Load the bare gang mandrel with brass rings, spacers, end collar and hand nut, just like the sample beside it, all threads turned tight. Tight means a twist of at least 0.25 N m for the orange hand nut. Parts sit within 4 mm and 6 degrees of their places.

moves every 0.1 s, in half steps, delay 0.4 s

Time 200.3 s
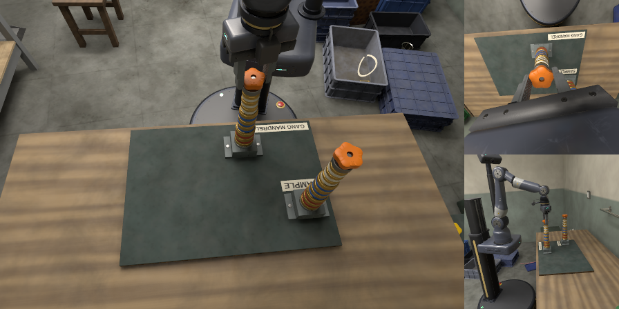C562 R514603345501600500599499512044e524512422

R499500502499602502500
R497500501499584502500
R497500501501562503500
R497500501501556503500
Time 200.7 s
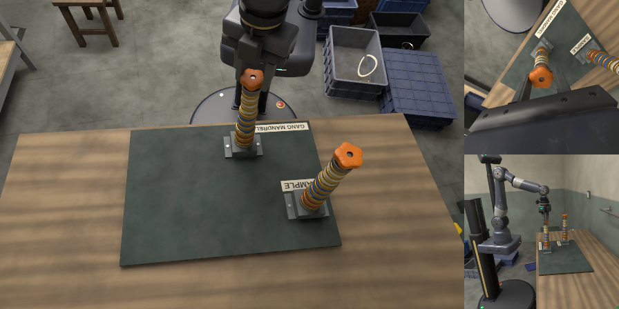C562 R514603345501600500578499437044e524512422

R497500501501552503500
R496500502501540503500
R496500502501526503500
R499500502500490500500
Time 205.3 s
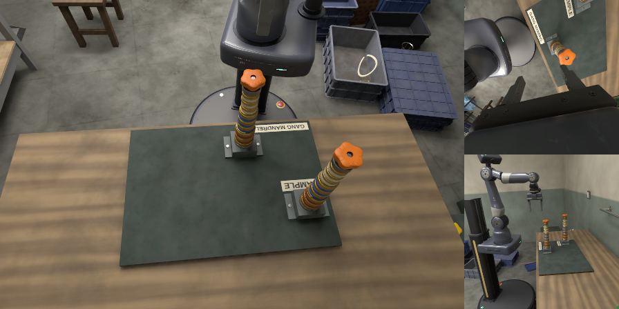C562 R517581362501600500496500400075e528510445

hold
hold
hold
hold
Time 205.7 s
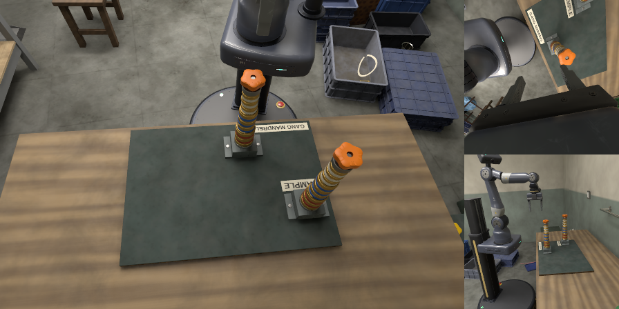C562 R517581362501600500496500400075e528510445

done
